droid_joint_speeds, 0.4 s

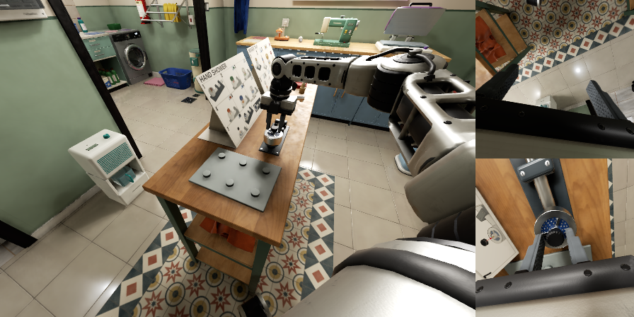R joints 96 49 -106 60 99 -82 -115, 542 -411 101, 0 0 -100, -83 -56 0, 35. L joints -9 122 29 121 126 -87 41, 322 292 277, 0 0 -100, 0 100 0, 110. Torso joints 374. Base. Head -27 43. Camera 114 -38 453, 65 -33 -68, -45 -89 0

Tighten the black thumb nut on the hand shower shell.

[-0.04, 0.01, 0.08, 0.01, -0.05, -0.02, -1.92, 0.68, 0.00, 0.00, 0.00, 0.00, 0.00, 0.00, 0.00, 0.00, 0.002, 0.000, 0.000, 0.000, 0.00, 0.00]
